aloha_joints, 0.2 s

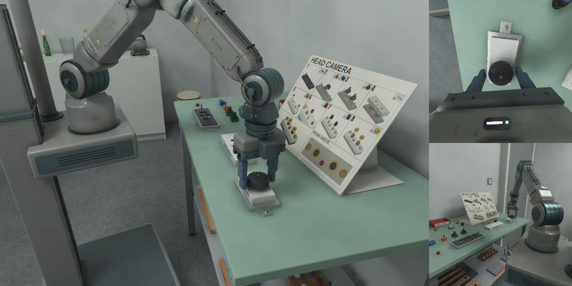R joints 51 46 -9 85 8 50 28, 377 -496 53, -1 0 -100, 100 -2 -1, 67. Torso joints 485. Base. Camera 32 -1015 444, 37 82 -43, 91 -42 -2
[0.895, 0.803, -0.160, 1.476, 0.139, 0.881, 0.491, 0.61, 0.485, 0.000, 0.000, 0.000]

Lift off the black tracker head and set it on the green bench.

[0.818, 0.813, -0.282, 1.478, 0.258, 0.892, 0.928, 0.61, 0.485, 0.000, 0.000, 0.000]
